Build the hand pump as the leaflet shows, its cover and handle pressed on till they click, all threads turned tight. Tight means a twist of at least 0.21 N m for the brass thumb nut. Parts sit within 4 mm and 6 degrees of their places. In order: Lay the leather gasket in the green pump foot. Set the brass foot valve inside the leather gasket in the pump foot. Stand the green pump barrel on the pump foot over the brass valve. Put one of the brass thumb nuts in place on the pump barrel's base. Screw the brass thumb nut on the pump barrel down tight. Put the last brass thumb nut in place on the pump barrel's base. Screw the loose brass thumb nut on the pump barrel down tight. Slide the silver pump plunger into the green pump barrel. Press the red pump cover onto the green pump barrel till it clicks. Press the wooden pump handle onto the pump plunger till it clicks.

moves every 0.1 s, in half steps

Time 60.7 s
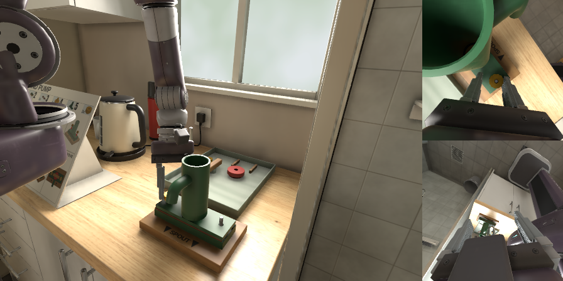C521 R454516239526590535404529496094e394422249 L487579361506594466402500481044e468458368

L499496497500384500500
L499496497500382500500
L502498501501396498500
L502498501501416498500e465500454
L502498501498426499500e487496468
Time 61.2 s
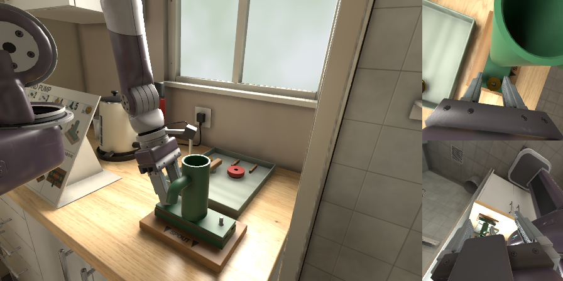C521 R453516238526590535404529497094e394422249 L487579360532594489468500405043e455458357

L499498502498430499500
L501498503500436500479
L500498500500470500500
L500498500500520500500
L502498501501566498500
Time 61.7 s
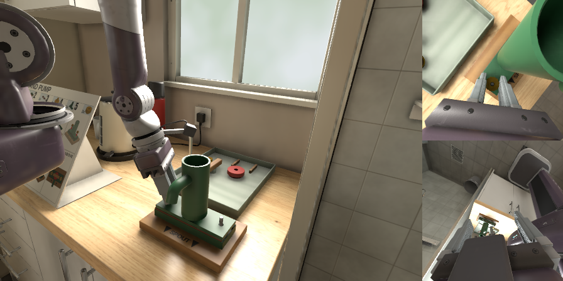C521 R454516238526590535404529497094e394422249 L487579360533594495486500401029e456457355

L501498503501598498500
L501500503501614498500e530504557
Re501500498 L501500506503618499490e529508540
L502502508504618498500e528510520
L504502509503616495500
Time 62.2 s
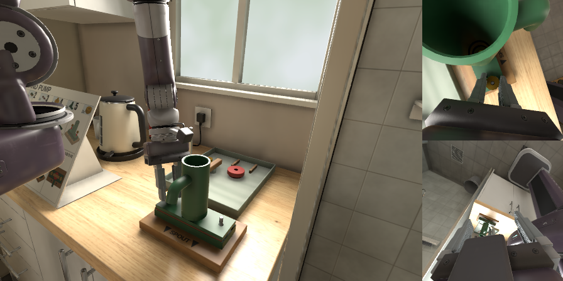C521 R453516238526590535404529497094e394422249 L486578359514594468411497454028e466457367

L506502509503602495500e534510503
L508502510503580495516e525510495
L509502508502532494500
L503502502499480497500
L502498501501434498500
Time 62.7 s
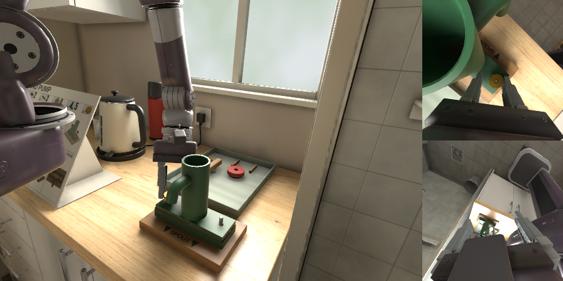C521 R454516238526590535404529497094e394423249 L487579360502594466400499493044e471459368

L498496499501402498500
L498496499501386498500
L500496500501384498500
L500496500501394498500
L502498501499412497500e462498455
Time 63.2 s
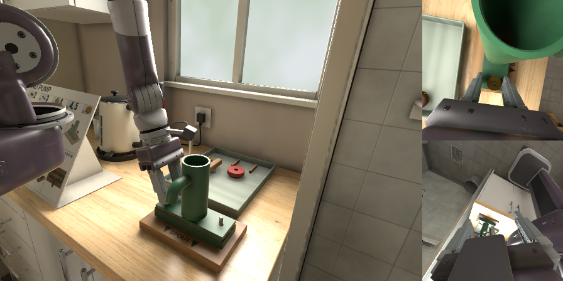C521 R453516238526590535404529497094e394423249 L487579360530594484452500412043e457458359

L502498501498424499500e484496469
L502498501500428500500
L502498501500434500500
L499498502500462500479e508496491
L497498501500510500500
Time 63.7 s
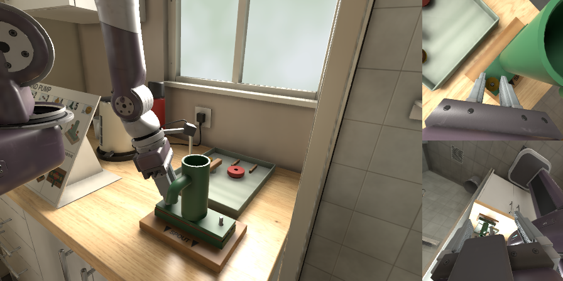C521 R454516238526590535404529496094e394422249 L487579361534594500499500400029e455457353

L500500500500556500500
L500500500500592500500
L499500502501612498500e527506558
Re501500498 L500502504502618497500e527508543
L501502506504620498490e527512524
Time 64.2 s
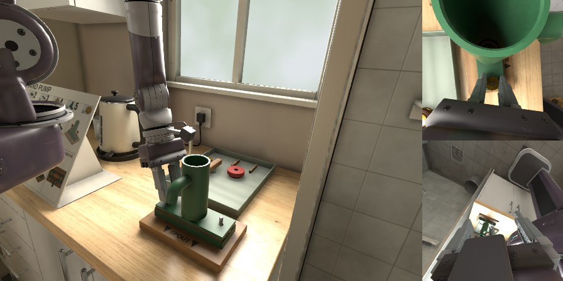C521 R453516238526590535404529497094e394422249 L486578359519594471420498440028e464456366

L505502508504618498500e528516508
L505502510503606495500e531516503
L507502512502584494500
L510502511502544494516
L511502512503492495500
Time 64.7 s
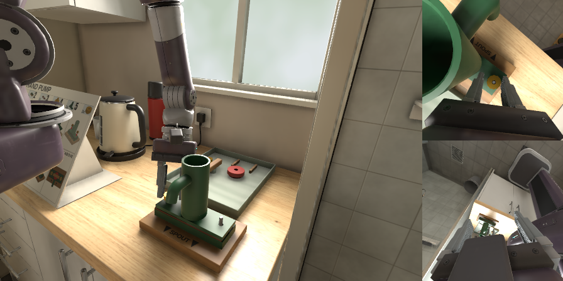C521 R453516238526590535404529497094e394422249 L486579360497594466400499506043e471459367

L506502506502444497500
L500498500499408497500
L498496499499388497500
L500496500501382498500
L500496500501390498500
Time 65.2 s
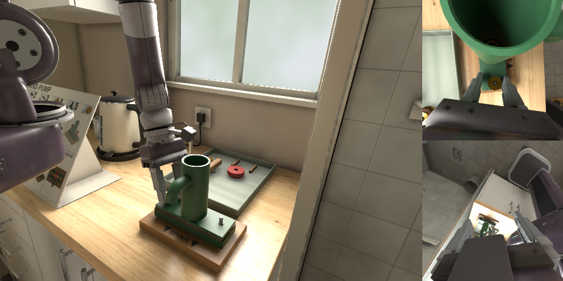C521 R453516238526590535404529497094e394422249 L487579361526594478435500424043e460458363

L500498500500408500500e460500451
L502498501500422500500e479500463
L503498502501428498500
L503498502499434497500
L500498500498454499479
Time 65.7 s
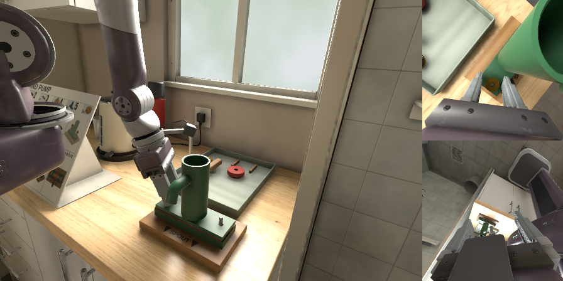C521 R454516238526590535404529497094e394422249 L487579361534594499498500400043e454457353

L499498502500500500500
L500500500502548501500
L500500500502586501500
Re499500502 L499500502500608500500e533502564
L501502503501618498500e529508552
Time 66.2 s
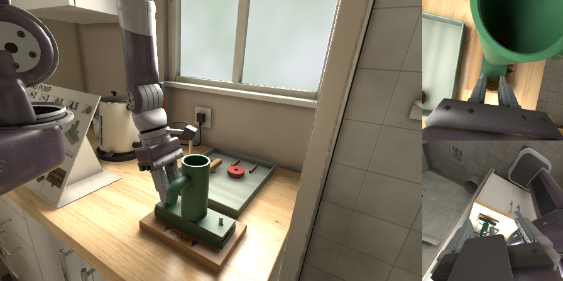C521 R454516238526590535404529497094e394422249 L486578359526594478439498421028e461456363

L501502506502618497492e526514531
L502502508503618495500e526516512
L504502512503612495500
L506502513503590495500
L509502513503562495500
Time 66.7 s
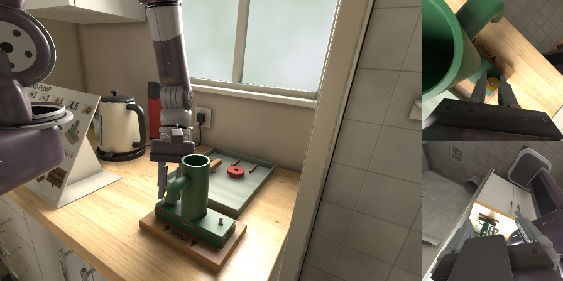C521 R453516238526590535404529497094e394422249 L485578359496594465400498505027e471458368

L511502512503530495500
L511502512
hold
hold
L513502513503476495516
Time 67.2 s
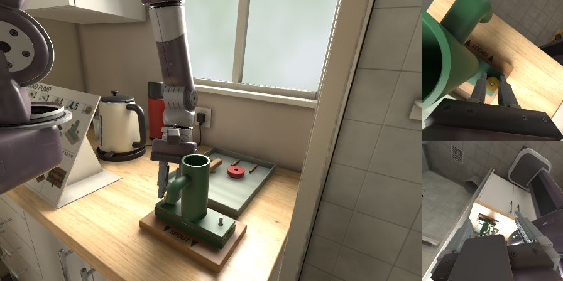C521 R453516238526590535404529497094e394422249 L485578359494594465401498511027e472459367

L513502513503448495500
L508502510502418497500
L501498506501394498500
L501496503501384498500
L502496501501384498500
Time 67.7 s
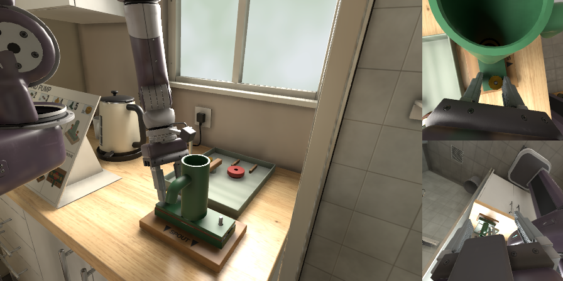C521 R453516238526590535404529497094e394422249 L487579361524594476429500430043e462458365

L502496501500400500500
L502498501498418499500e469498459
L502498501498426499500e487498468
L501498503500432500500
L499498502500440500479
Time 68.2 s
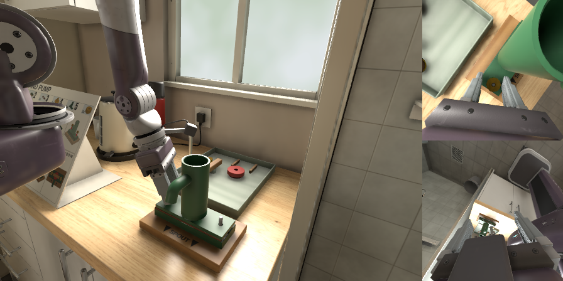C521 R454516238526590535404529497094e394422249 L487579362534594498495500400042e454457354

L500500500500480500500e513496501
L501500503501528498500
L501500503501572498500
L501500503502602501500
L501500506503616499500e533504556
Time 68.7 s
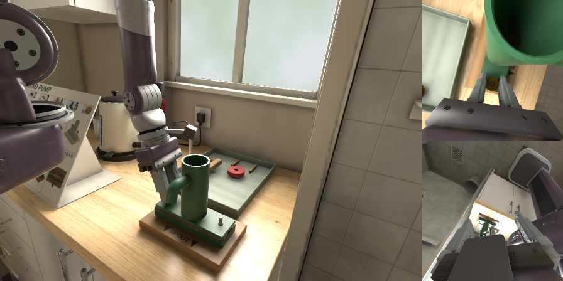C521 R454516238526590535404529497094e394422249 L487579360527594480446498416029e461456363

Re496504502 L502500508502618497490e527510536
L502500511503618495500e524512518
L504502512505618496500e530514505
L506502513505598496500
L509502513503572495514
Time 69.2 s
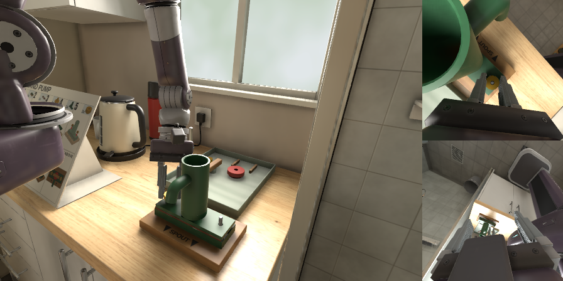C521 R453516238526590535404529497094e394422249 L485578360498594465400498501029e470458368

L511502512503522495500
L512502510503470495500
L503500502502428497500
L500496500501398498500
L500496500501384498500
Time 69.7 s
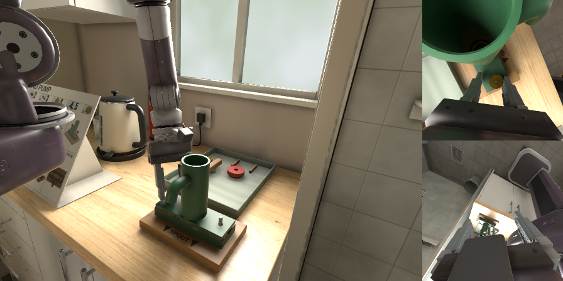C521 R454516238526590535404529496094e394422249 L487579361513594469408500461043e465458367

L501496498501384498500
L501498498500396500500
L502498501498414499500e469498456
L502498501499424497500e483498468
L500498500500430500500
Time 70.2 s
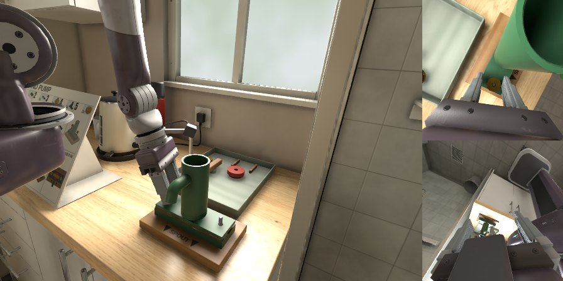C521 R454516238526590535404529497094e394423249 L487579361534594494481500402043e455458356

L499498502500438500479
L499498502500472500500e511494498
L500500500500520500500
L501500503500564500500
L501500503500596500500
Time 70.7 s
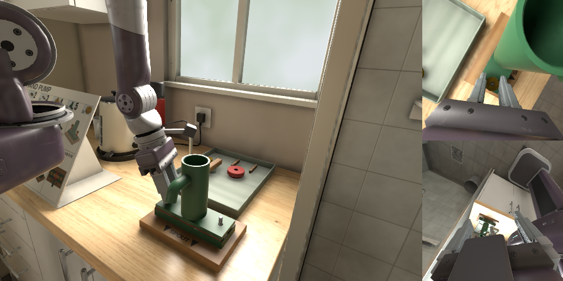C521 R454516238526590535404529497094e394422249 L487579360532594489469499405029e459456359

L502500504501614498500e530504557
Re501500498 L501500506502618497490e526508538
L502500508505618496500e521514516
L504502512505618496500
L506502513503602495500
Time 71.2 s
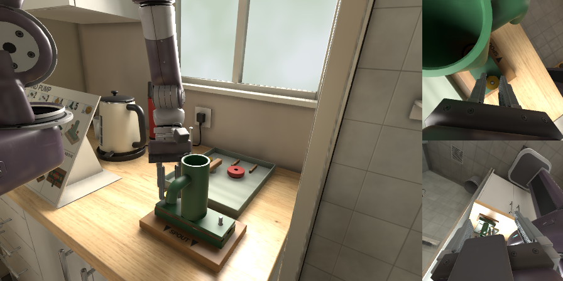C521 R453516238526590535404529497094e394422249 L485578360507594466403497474029e468458369

L509502513503578495515
L510502511505532496500
L511500509503480495500
L502498501501434498500
Re498500499 L498496499501402498500e449496484
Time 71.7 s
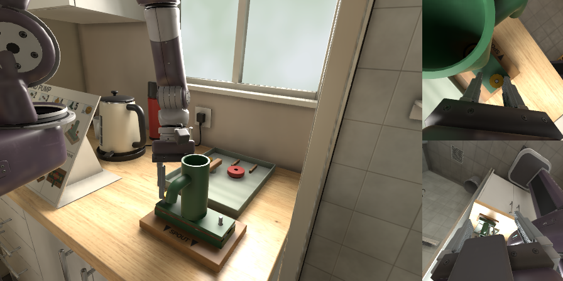C521 R454516238526590535404529496094e394422249 L487579361505594466401499484044e469458369

L498496499501388498500
L501496498501384498500
L503498499500394500500
L502498501498412499500e466498457
L502498501499422497500e479496465
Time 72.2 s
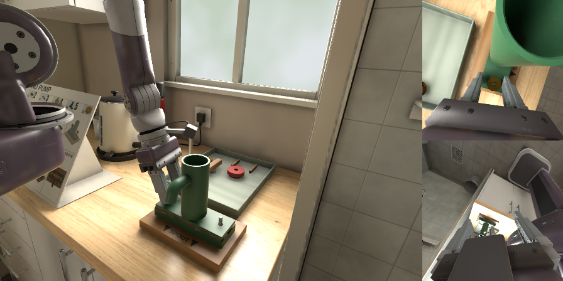C521 R454516238526590535404529497094e394423249 L487579361532594488465500406044e456458358

L499498502500428500500
L499498502500436500500
L500498500500462500478e512494493
L500500500500510500500
L502500501500556500500
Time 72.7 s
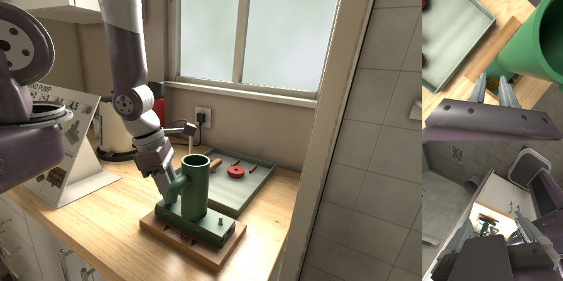C521 R453516238526590535404529496094e394422249 L487579361534594498495500400029e456456355

L501500503501592498500
Re500502500 L501500503501612498500e528504556
L501502506504618498500e527510543
L502502508504618498490e525516523
L502502511505618496500
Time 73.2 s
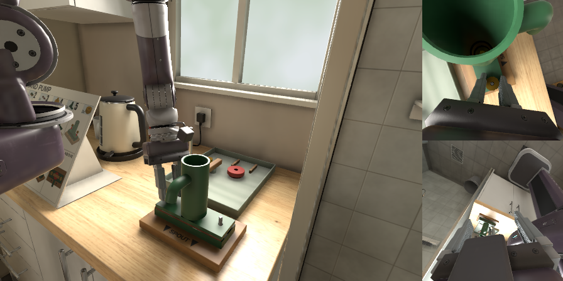C521 R453516238526590535404529497094e394422249 L486578359512594467409497460029e465457368

L506504513503606495500e535514505
L509504513503584495500e528512497
L510504511503544495515
L512504508504490493500
L508502505502444494500
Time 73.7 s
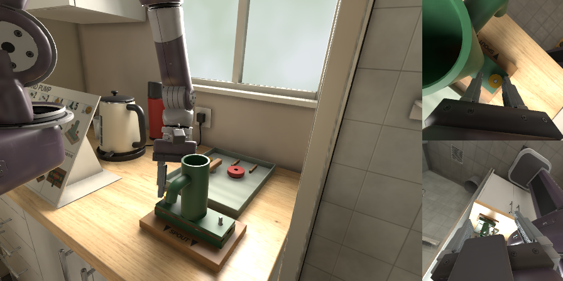C521 R454516238526590535404529497094e394422249 L486579361498594466400499502044e471459368

L502498501500408496500
L500496500501388498500
L500496500500382500500
L500496500500390500500
L502498501501408498500
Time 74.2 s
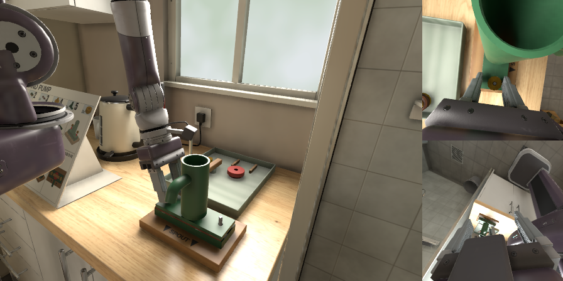C521 R453516238526590535404529497094e394422249 L487579361529594483450500414044e458458361

L502498501501422498500e472502458
L502498501498428499500
L500498500498434499500
Re500502500 L502498501500454500478e514494490
L499498502500500500500
